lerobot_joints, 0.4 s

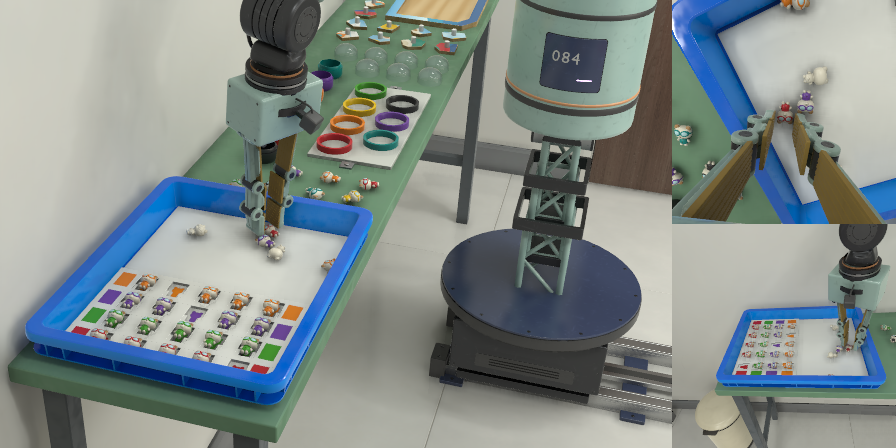R joints 24 61 77 -9 43 -77, 868 -408 43, -6 -9 -99, 86 -51 0, 27. Torso joints 201. Camera 2162 66 847, -83 -23 -51, -28 96 3
{"j1.pos": 23.7, "j2.pos": 61.3, "j3.pos": 77.2, "j4.pos": -9.0, "j5.pos": 42.7, "j6.pos": -76.6, "grip.pos": 15, "t1.pos": 201.4}

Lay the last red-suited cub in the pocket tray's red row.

{"j1.pos": 23.8, "j2.pos": 61.7, "j3.pos": 77.1, "j4.pos": -9.1, "j5.pos": 42.3, "j6.pos": -76.6, "grip.pos": 11, "t1.pos": 201.4}
